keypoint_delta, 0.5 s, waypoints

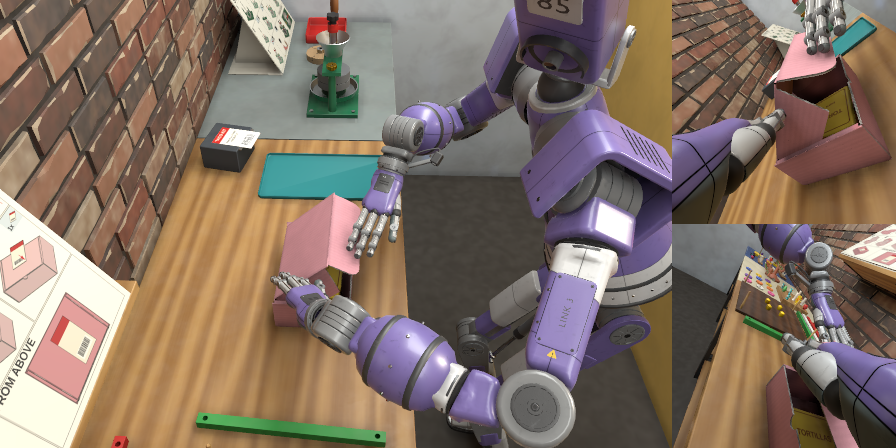R 87 845 857, -7 98 -16, -43 -17 -89, 29, tips 55 104 74, 26 143 97, 5 153 102, -17 145 97. L -70 866 642, -25 96 12, 35 20 -92, 26, tips 54 -105 73, 28 -137 104, 4 -153 102, -18 -145 97. Base. Camera 1752, -1 69 73, 100 1 0

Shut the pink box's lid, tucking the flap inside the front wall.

R500501500498498497501500505t500500500i500499500m500499501r499500500 L466466544608488451569523437t502500501i499495494r500500500
